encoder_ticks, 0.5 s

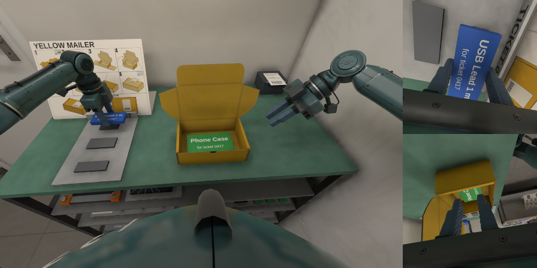R joints 69 53 -64 87 113 -81 114, 493 -197 921, -8 64 -76, -99 -11 0, 24. L joints 70 48 -65 68 74 -94 114, 554 381 846, 0 0 -100, 99 13 0, 50. Torso joints 332. Base. Head 3 47. Camera 108 4 1259, 67 3 -74, 5 -100 0
2832,2646,1319,3036,3338,1122,3344,24,2845,2594,1309,2817,2891,980,3340,50,332,0,0,2048,2081,2588

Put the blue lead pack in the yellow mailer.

2832,2646,1319,3037,3338,1122,3345,24,2834,2637,1307,3142,2939,915,3619,47,332,0,0,2048,2081,2588
